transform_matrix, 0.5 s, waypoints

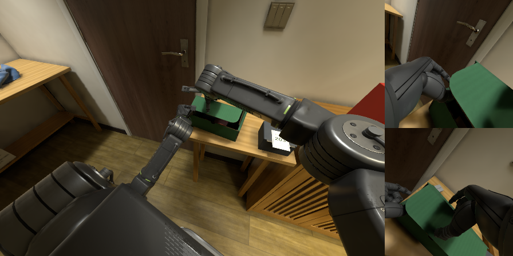R 550 234 157, 14 4 -99, 95 27 14, 43, tips 12 1 104, 12 77 105, 5 36 62, -9 34 56, -18 33 50. L 548 317 92, 90 -17 -40, -19 -98 0, 10, tips 12 -23 105, 12 -55 106, 6 -37 61, -9 -34 55, -18 -34 49. Base. Camera 121 45 508, 57 37 -73, 54 -84 0
right matrix: -0.274 0.952 0.138 0.550 0.962 0.272 0.038 0.234 -0.001 0.143 -0.990 0.157; gripper: 0.043; thumb: 0.012 0.001 0.104; index: 0.012 0.077 0.105; middle: 0.005 0.036 0.062; ring: -0.009 0.034 0.056; little: -0.018 0.033 0.050
left matrix: 0.391 -0.186 0.901 0.548 -0.076 -0.983 -0.169 0.317 0.917 -0.002 -0.399 0.092; gripper: 0.010; thumb: 0.012 -0.023 0.105; index: 0.012 -0.055 0.106; middle: 0.006 -0.037 0.061; ring: -0.009 -0.034 0.055; little: -0.018 -0.034 0.049
base: 0.000 0.000 0.000

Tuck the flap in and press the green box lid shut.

right matrix: -0.274 0.952 0.139 0.550 0.962 0.272 0.038 0.234 -0.001 0.144 -0.990 0.157; thumb: 0.012 0.001 0.105; index: 0.012 0.078 0.105
left matrix: 0.405 -0.486 0.775 0.521 -0.280 -0.872 -0.400 0.333 0.870 -0.055 -0.489 0.102; gripper: 0.018; thumb: 0.012 -0.018 0.105; index: 0.012 -0.061 0.106; middle: 0.005 -0.037 0.062; little: -0.018 -0.033 0.050
